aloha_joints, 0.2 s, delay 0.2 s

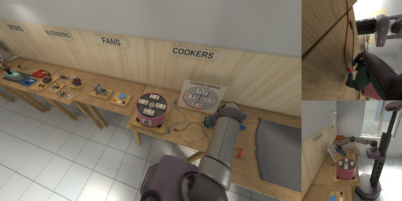R joints 9 86 -19 38 -143 -112 -39, 558 -40 9, -5 67 -74, -100 -2 5, 14, tips 17 27 107, 18 67 108, 7 44 74, -10 40 66, -22 40 59. Torso joints 695. Base. Camera 11 187 795, 55 28 -78, 45 -89 0
[0.151, 1.501, -0.328, 0.670, -2.490, -1.949, -0.674, 0.14, 0.017, 0.027, 0.107, 0.018, 0.067, 0.108, 0.007, 0.044, 0.074, -0.010, 0.040, 0.066, -0.022, 0.040, 0.059, 0.695, 0.000, 0.000, 0.000]

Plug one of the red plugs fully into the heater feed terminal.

[0.153, 1.529, -0.328, 0.637, -2.492, -1.954, -0.675, 0.05, 0.018, 0.032, 0.107, 0.018, 0.058, 0.108, 0.007, 0.044, 0.074, -0.010, 0.040, 0.065, -0.022, 0.040, 0.059, 0.695, 0.000, 0.000, 0.000]
